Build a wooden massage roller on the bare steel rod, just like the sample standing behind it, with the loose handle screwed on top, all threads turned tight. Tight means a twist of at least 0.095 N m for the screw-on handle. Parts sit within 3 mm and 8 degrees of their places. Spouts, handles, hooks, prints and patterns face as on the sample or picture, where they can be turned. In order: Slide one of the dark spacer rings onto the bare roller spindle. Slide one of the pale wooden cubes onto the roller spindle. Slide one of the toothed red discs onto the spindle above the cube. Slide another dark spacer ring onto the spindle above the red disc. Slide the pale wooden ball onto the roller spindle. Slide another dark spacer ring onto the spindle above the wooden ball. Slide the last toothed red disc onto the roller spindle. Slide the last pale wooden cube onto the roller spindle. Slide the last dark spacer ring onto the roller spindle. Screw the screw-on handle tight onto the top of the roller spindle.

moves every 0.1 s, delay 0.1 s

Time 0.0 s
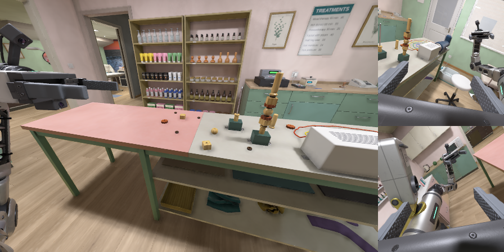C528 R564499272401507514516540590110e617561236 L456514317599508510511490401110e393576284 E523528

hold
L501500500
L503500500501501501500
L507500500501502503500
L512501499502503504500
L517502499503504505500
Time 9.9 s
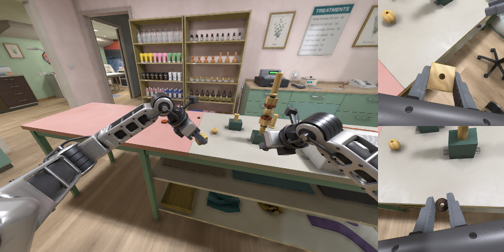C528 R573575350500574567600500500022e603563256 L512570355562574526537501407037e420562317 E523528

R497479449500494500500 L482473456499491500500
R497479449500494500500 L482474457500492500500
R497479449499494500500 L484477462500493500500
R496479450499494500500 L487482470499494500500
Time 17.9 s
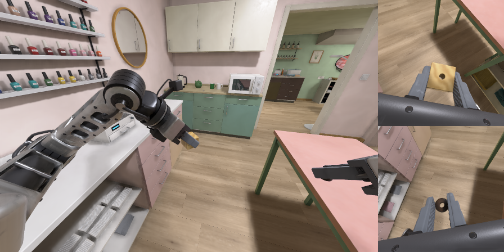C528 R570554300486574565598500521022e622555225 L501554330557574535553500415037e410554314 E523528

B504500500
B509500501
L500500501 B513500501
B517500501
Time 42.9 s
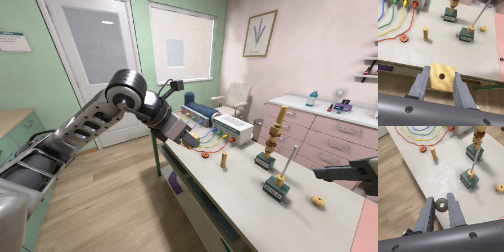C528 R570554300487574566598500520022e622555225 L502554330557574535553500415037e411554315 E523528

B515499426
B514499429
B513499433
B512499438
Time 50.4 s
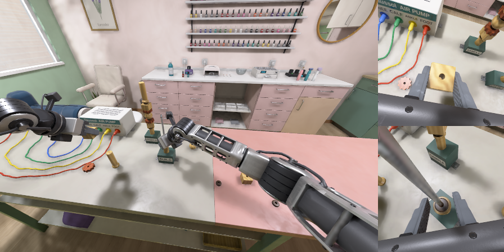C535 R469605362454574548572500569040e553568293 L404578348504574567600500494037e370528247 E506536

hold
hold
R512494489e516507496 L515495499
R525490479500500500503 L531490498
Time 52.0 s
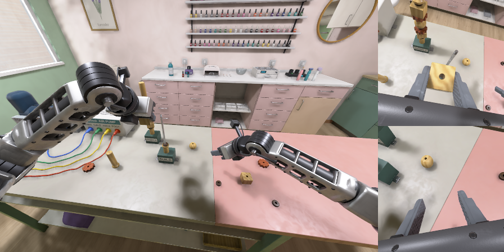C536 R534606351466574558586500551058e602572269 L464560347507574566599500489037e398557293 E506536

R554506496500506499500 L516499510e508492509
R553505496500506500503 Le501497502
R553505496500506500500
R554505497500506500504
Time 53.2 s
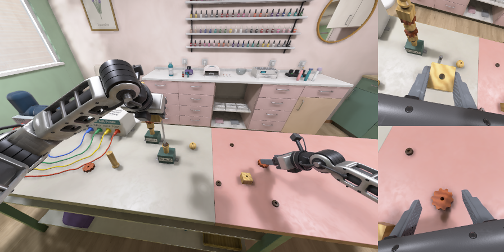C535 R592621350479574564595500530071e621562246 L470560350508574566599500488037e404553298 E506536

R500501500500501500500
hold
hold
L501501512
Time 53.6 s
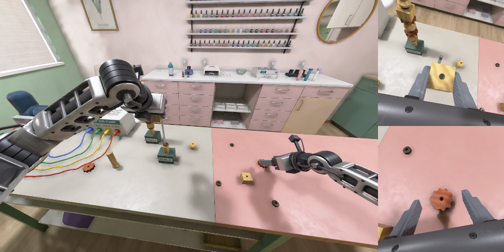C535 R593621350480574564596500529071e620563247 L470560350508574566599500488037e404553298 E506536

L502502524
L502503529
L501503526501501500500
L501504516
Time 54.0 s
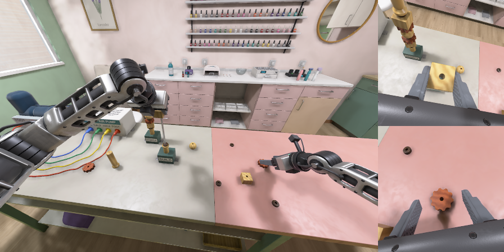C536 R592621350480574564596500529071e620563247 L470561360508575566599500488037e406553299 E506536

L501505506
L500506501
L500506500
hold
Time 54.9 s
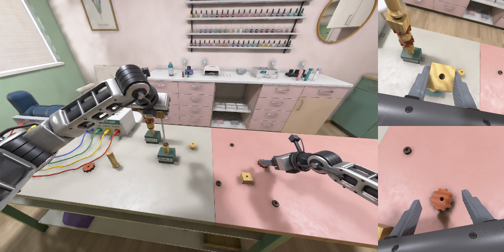C535 R592621350480574564596500529071e620563247 L471564363508574567599500488037e407554299 E506536

L500540500
L500544500
L500547499
R499501501 L500547500
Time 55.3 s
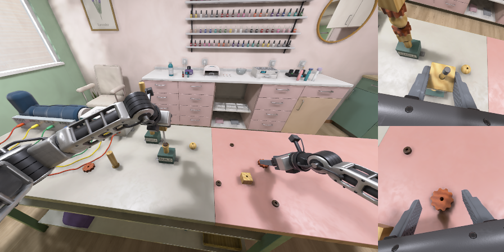C535 R592621350480574564596500530071e620563247 L471582362508574567599500488037e405561296 E506536

R497510506 L500543500
R496520510 L500536500
R496522509 L500526500
R498517506 L500516500
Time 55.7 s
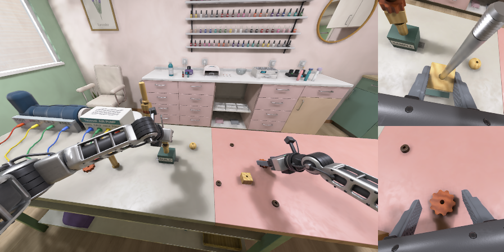C536 R591627353480574564596500530071e618566250 L471599363508574567599500488037e404569291 E506536

R499509503500500499500 L500507499
R500503501
hold
R501500500500500500460 L500500500499500500517
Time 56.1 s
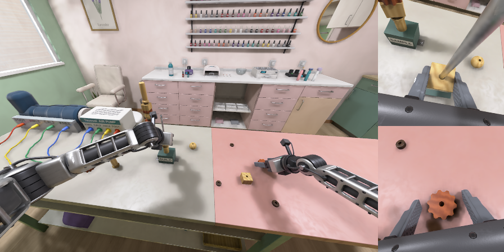C535 R591630354480574564595500530071e616568252 L471602362508574567599500488037e404570290 E506536

R500500500500500500460
R500500500500500500460
R500500500500500500490
R500500500500500500490
R500500500500500500490
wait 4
R498482500 L498495486
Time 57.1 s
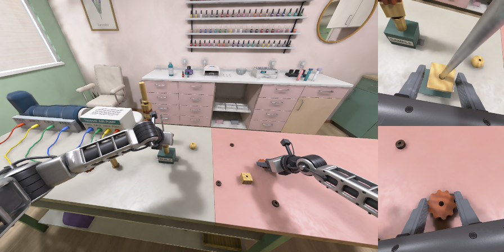C535 R591630354480574564595500530046e616568252 L471602362508574566599500488054e404570290 E506536

R494465500500499500500 L494490472
R481459500500497500500 L481486471
R466464499500494500500 L468485479500499500500
R456468500500492500500 L459485488500498500500
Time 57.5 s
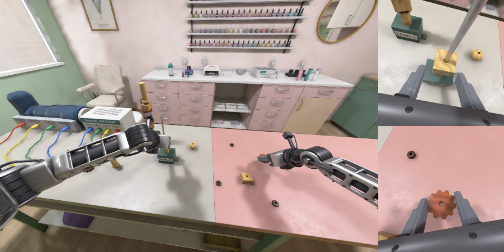C535 R587619354479574564595500531046e618565251 L467598354508574566599500487054e398569286 E506536

R452470499500492500500 L454485494e466474475
R451472499500492500500 L452485497500499500500e467470472
R451473499500492501500 L452485498500498500500
R451473499500492501500 L453485498
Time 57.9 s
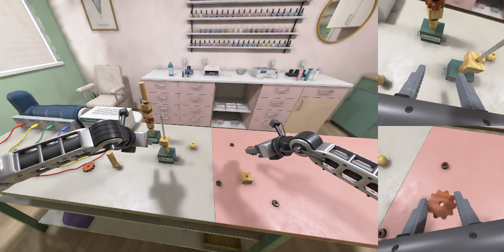C536 R567605354472574561591499542046e616563257 L448591350507574567599500490054e384558275 E506536

R451473499500491500500 L453486498500499500500
R451472499500491500500e485495527 L452486498500499500500
R451472499500492500500 L452485498500498500500
R451472499500492500500 L452485498
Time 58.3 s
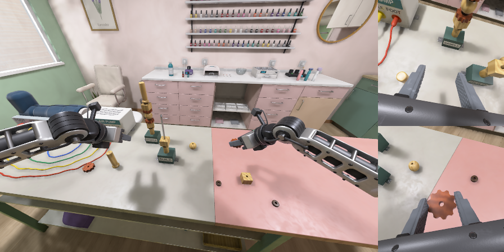C535 R546593353464574557585500553046e610563266 L428585349506574567600500492054e374545261 E506536

R451473499500491500500 L454486498500498500500
R452473499500492500500 L460488498
R452473499500492500500 L469490499
R452473499500492501500 L482495500
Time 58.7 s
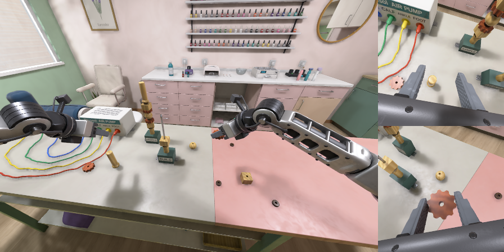C535 R525581353458574552577499563046e601560279 L408579348504574567600500494054e370533249 E506536

R451472499500492501500 L494499500
R451472499500492500500
R452473499500492500500
R451475500500492500500 L500500500
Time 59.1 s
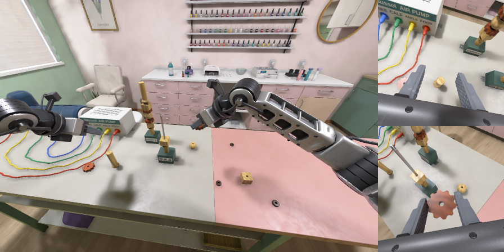C536 R504569352452574546569500572046e587555290 L404578348504574567600500494054e370530246 E506536

R451478502500493500500
R456486505
R464495507
R480499506
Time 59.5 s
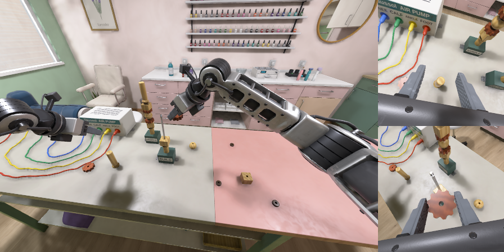C535 R483561353448575541562500578046e570548298 L404578348504574567600500494054e370530246 E506536

hold
hold
hold
R490501507500499500500
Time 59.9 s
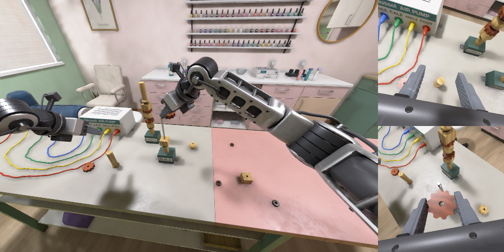C535 R478560355448574542562500578046e565546299 L404578348504574567600500494054e370530246 E506536

R481503514
R479503516
R482503515
R490503509
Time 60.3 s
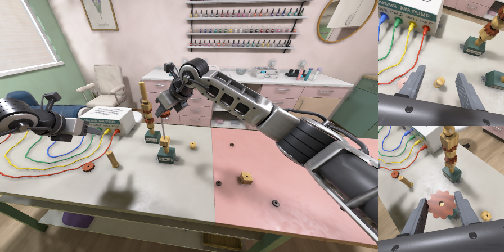C536 R472561359447575541561500579046e558545300 L404578348504574567600500494054e370530246 E506536

R496505504
R500506501
R500506500
hold
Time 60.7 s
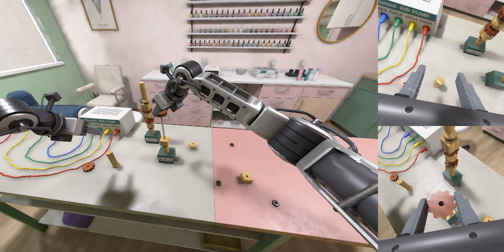C535 R469563362447574541562500579046e554545300 L404578348504574567600500494054e370530246 E506536

hold
hold
R500515500
R500532500
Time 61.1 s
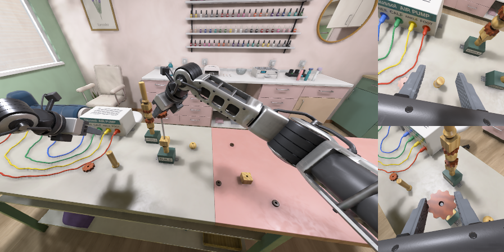C535 R469564362447574541562500579046e554545300 L404578348504574567600500494054e370530246 E506536

R500544500
R500546500
R500546499
R500541500
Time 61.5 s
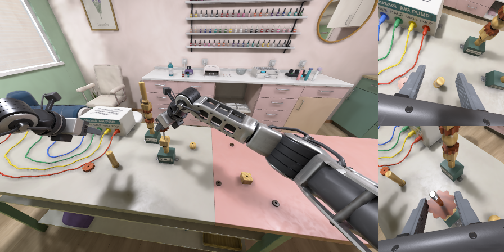C535 R469583362447574541562500579046e556554298 L404578348504574567600500494054e370530246 E506536

R500529500
R500518500500500500519
R500508500
hold
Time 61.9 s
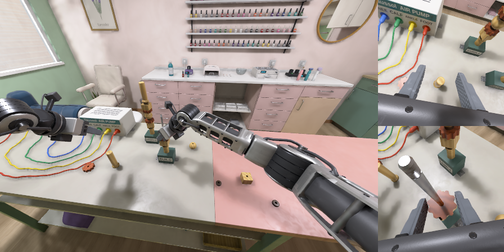C535 R469595362447574541562500579063e556561296 L404578348504574567600500494054e370530246 E506536

hold
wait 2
R513495490
R526491482
R539494486500504500500
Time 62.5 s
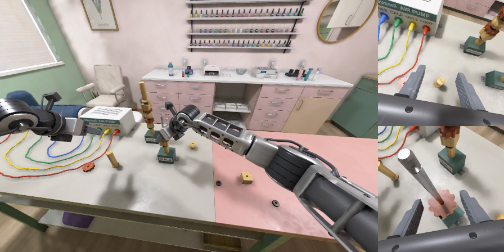C536 R471594360447574541561500579065e558561295 L404578348504574567600500494054e370530246 E506536

R546500494500508500496
R550507505500511500500
R550512512500513501500
R550514516501514501500
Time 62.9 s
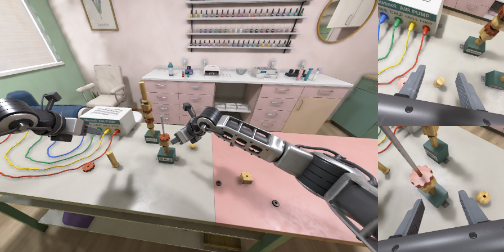C535 R490593357452574547569499572061e575564291 L404578348504574567600500494054e370530246 E506536

R550514516501515500495
R550513517501515500500
R550513516501515500500
R550514516501515500500
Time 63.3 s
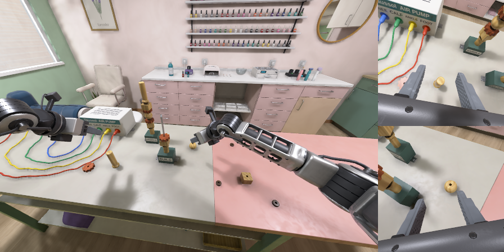C535 R511599364462573557583499555056e586567286 L404578348504574567600500494054e370530246 E506536

R550514516501515501495
R551513516501515501500
R551513516501515500500
R550513516501514500500
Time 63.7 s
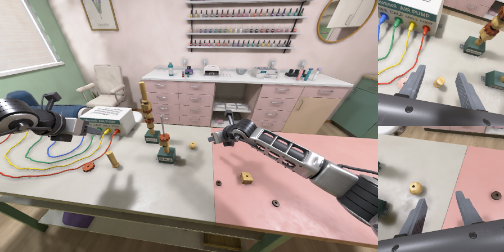C535 R533605371476572565594500535051e593569280 L404578348504574567600500494054e370530246 E506536

R550515515500514500495
R548517516501514500500
R543521517501513500500
R527526516501508500500
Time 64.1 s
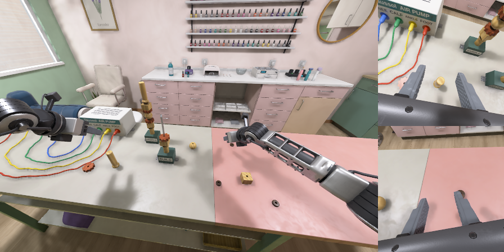C535 R554612378490571570599500515046e596570277 L404578348504574567600500494054e370530246 E506536

R511526513500503500500
R502517507500501500500
hold
hold
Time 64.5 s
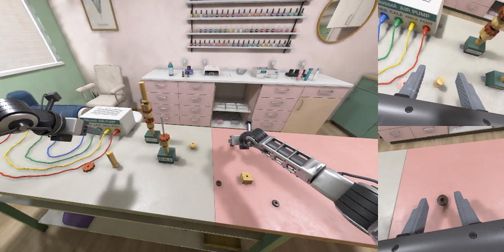C536 R562621383495571570600500507046e592572278 L404578348504574567600500494054e370530246 E506536

hold
R499511506
R498520511
R498521510
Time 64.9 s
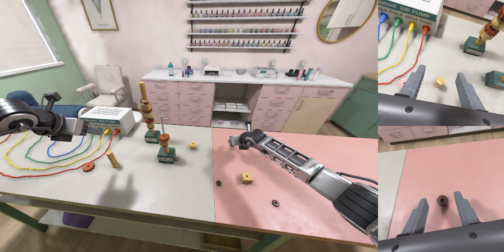C535 R562623385495571571600500507046e590573279 L404578348504574567600500494054e370530246 E506536

R499515507
R500509503
hold
hold
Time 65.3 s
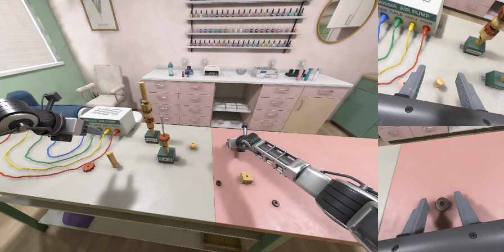C535 R561630388495571571600500507046e584574282 L404578348504574567600500494054e370530246 E506536

R499499500500500500460
R500500500500500500460
R500500500500500500475
hold
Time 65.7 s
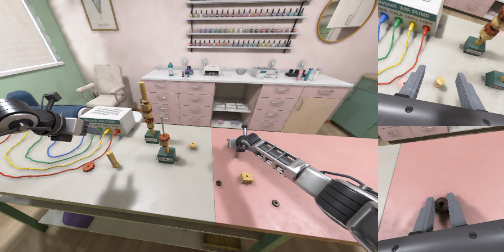C535 R561630388495571571600500507023e584574282 L404578348504574567600500494054e370530246 E506536

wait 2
R499483500
R496467499500499500500
R486459494500496500500
R473462489500493500500
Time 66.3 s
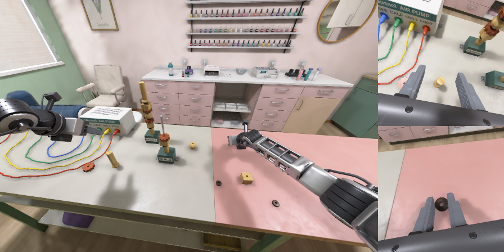C536 R561623387495571571600500508023e587572281 L404578348504574567600500494054e370530246 E506536

R464465486500491500500
R460467484500490500500e506489503
R459469483500489500500
R459470483499489500500
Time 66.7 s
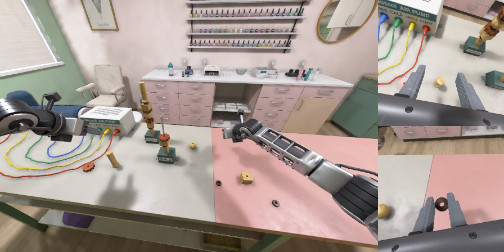C535 R547607382486570570598500520023e591568281 L404578348504574567600500494054e370530246 E506536

R459470483499489500500
R458469484500489500500
R458469483500489500500
R458469483500489500500
